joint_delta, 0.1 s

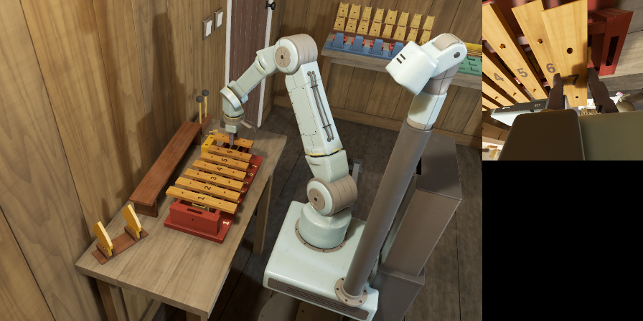R joints 36 30 8 112 -18 46 -39, 461 -233 142, -1 1 -100, 4 -100 -1, 33. Torso joints 517. Base. Camera 59 870 979, 24 -75 -62, -94 -35 5

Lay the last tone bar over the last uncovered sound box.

R511515497488499495489492 B500500500
